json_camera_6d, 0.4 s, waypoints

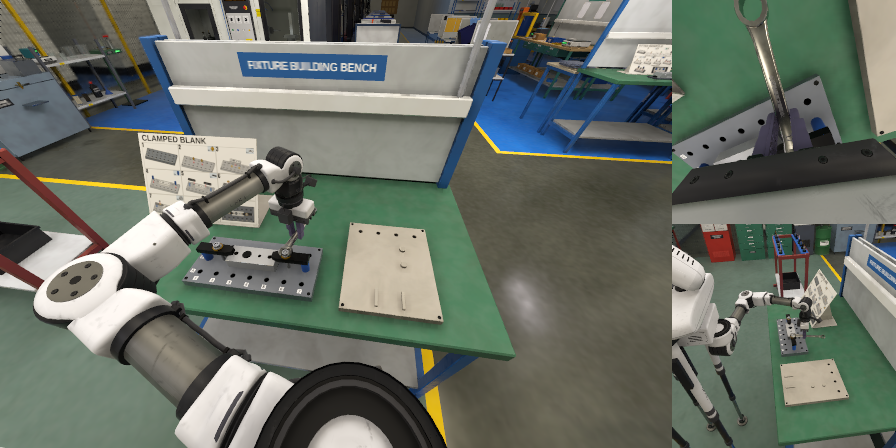R -116 27 657, 0 72 70, 93 26 -26, 18. Base. Head 8 44. Camera 554, 0 -72 -70
{"arm": {"position": [-0.116, 0.027, 0.657], "rotation": [0.362, -0.650, 0.668, 0.932, 0.255, -0.257], "gripper": 0.018}, "base": [0.000, 0.000, 0.000], "head": [0.139, 0.770]}

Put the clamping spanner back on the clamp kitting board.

{"arm": {"position": [-0.110, 0.027, 0.655], "rotation": [0.418, -0.633, 0.651, 0.908, 0.294, -0.297], "gripper": 0.000}, "base": [0.000, 0.000, -0.001], "head": [0.139, 0.770]}
